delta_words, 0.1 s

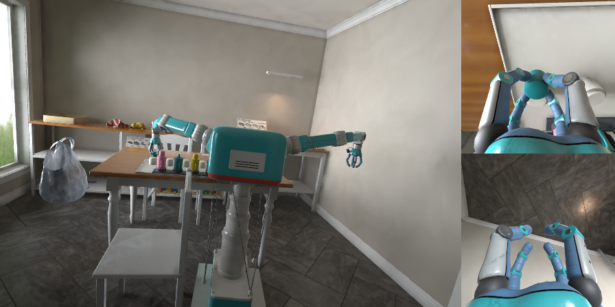R 921 316 1715, -1 100 -1, 31 1 95, 31, tips 0 -22 123, 22 0 123, 0 22 123, -22 0 123. L -547 427 1890, 0 100 0, 61 0 79, 31, tips 0 19 122, 23 0 122, 0 -25 122, -21 0 122. Base. Camera 509, 2 19 98, 99 -12 0

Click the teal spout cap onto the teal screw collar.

R right 0 tipaway 0m500499500r501500500 L right 24 up 23 near 21 cw 2 tipright 1 close 15t500471480i461500470m500542470r540500469 B500500500
